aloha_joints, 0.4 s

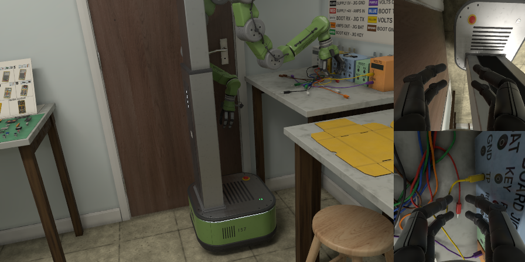R joints -11 9 13 95 130 127 150, 558 -125 892, 29 -2 -96, 95 -9 29, 22, tips 19 -19 146, 18 19 147, -18 19 146, -18 -19 146. L joints -9 -45 10 89 159 81 -105, 56 192 600, -25 0 -97, 0 -100 0, 50, tips 18 33 146, 18 -33 146, -18 -33 146, -18 33 146. Torso joints 742. Base. Camera -407 -1714 1305, 14 93 -35, 98 -19 -10
[-0.155, -0.793, 0.174, 1.561, 2.780, 1.409, -1.836, 0.40, 0.018, 0.033, 0.146, 0.018, -0.033, 0.146, -0.018, -0.033, 0.146, -0.018, 0.033, 0.146, -0.193, 0.166, 0.233, 1.663, 2.272, 2.218, 2.614, 0.17, 0.019, -0.019, 0.146, 0.018, 0.019, 0.147, -0.018, 0.019, 0.146, -0.018, -0.019, 0.146, 0.742, 0.000, 0.000, 0.000]

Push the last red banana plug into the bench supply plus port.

[-0.155, -0.792, 0.175, 1.561, 2.780, 1.409, -1.837, 0.40, 0.018, 0.033, 0.146, 0.018, -0.033, 0.147, -0.018, -0.033, 0.147, -0.018, 0.033, 0.147, -0.197, 0.170, 0.221, 1.658, 2.276, 2.189, 2.661, 0.18, 0.019, -0.019, 0.147, 0.018, 0.019, 0.147, -0.018, 0.019, 0.147, -0.018, -0.019, 0.146, 0.742, 0.000, 0.000, 0.000]
